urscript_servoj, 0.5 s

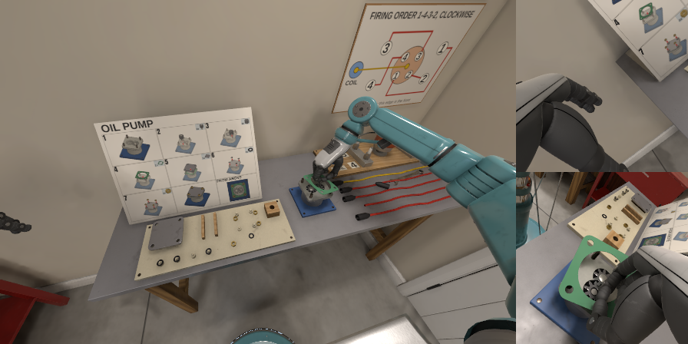R joints 72 56 -57 82 104 -92 -67, 484 -324 69, -11 -12 -99, -6 99 -11, 0, tips 18 39 105, 20 53 107, 7 44 65. L joints 50 111 -45 134 77 -46 40, 398 409 151, 0 0 -100, -100 0 0, 96, tips 15 12 123, 21 -106 124, 4 -106 125. Torso joints 253. Base. Head -14 44. Camera 170 -20 480, 69 -18 -70, -25 -97 0
servoj([1.2571, 0.9689, -0.9887, 1.4298, 1.8159, -1.6139, -1.1744]) # right
rq_move(255) # right
set_thumb([0.018, 0.039, 0.105]) # right
set_index([0.020, 0.053, 0.107]) # right
set_middle([0.007, 0.044, 0.065]) # right
servoj([0.8811, 1.9336, -0.7821, 2.3327, 1.3369, -0.8105, 0.6967]) # left
rq_move(0) # left
set_thumb([0.015, 0.012, 0.123]) # left
set_index([0.021, -0.106, 0.124]) # left
set_middle([0.004, -0.106, 0.125]) # left
set_torso([0.253])
set_base([0.000, 0.000, 0.0000])
set_head([-0.2486, 0.7754])

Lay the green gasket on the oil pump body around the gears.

servoj([1.2269, 0.9578, -0.9943, 1.4063, 1.8012, -1.5884, -1.2037]) # right
rq_move(254) # right
set_thumb([0.018, 0.041, 0.105]) # right
set_index([0.020, 0.049, 0.106]) # right
servoj([0.8778, 1.9236, -0.7734, 2.3291, 1.3346, -0.8215, 0.6988]) # left
